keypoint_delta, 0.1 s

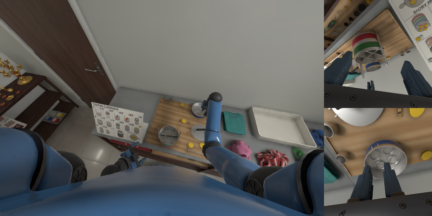R 350 753 473, 8 97 22, -95 0 32, 24. L -134 698 142, 36 74 57, -47 -38 80, 94. Base. Camera 940, 0 84 55, 100 0 0

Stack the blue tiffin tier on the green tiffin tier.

R528508521506499492512498505 L500500500 B500500500
